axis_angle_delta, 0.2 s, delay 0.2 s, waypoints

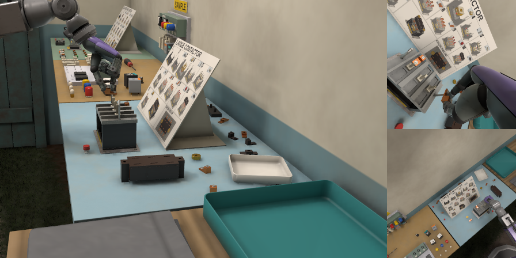R 668 136 183, 7 -32 -95, 90 42 -8, 0, tips 15 39 122, 16 61 122, 7 32 71, -8 29 65, -17 30 57. Base. Camera 987 -987 479, -6 94 -34, 99 8 5

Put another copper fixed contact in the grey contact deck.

position: -1.5 1.0 -5.8; rotation: 0.31 0.57 -0.76 1.9; gripper: 0.0; thumb: 0.2 1.6 -0.6; index: 0.2 -1.5 -0.4; middle: 0.0 0.0 0.0; ring: 0.0 0.0 -0.1; little: 0.1 0.0 0.2
base: 0.0 -0.1 0.0
